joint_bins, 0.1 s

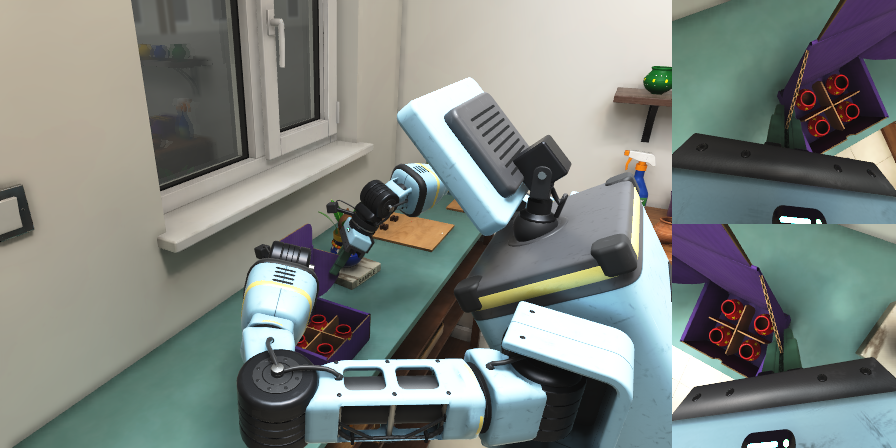R joints 133 40 -96 105 -99 62 33, 591 -117 158, 41 30 -86, 59 -81 0, 2. L joints 125 41 -86 104 -101 67 28, 595 122 157, 40 -31 -86, -62 -79 0, 2. Torso joints 324. Base. Camera 55 820 752, 45 -80 -40, -87 -49 0

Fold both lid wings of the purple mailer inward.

131 124 126 131 122 133 149 1 130 125 127 131 120 134 149 1 127 128 128 128
